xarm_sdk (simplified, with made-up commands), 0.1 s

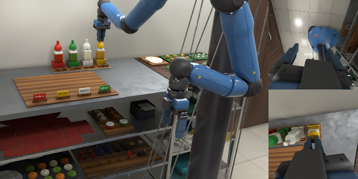R 177 -835 173, 2 -17 -99, -99 -15 0, 14. L 222 216 114, 0 0 -100, 0 -100 0, 94. Base. Camera 779 1113 673, -37 -85 -38, -92 38 7
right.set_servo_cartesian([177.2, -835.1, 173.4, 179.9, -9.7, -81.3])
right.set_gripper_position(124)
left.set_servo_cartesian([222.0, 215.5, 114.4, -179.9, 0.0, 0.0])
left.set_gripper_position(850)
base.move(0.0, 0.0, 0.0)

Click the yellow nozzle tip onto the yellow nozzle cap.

right.set_servo_cartesian([177.1, -834.3, 173.0, 179.9, -9.6, -81.3])
right.set_gripper_position(269)
left.set_servo_cartesian([221.9, 215.9, 114.1, -180.0, -0.1, 0.0])
base.move(0.1, 0.0, 0.0)
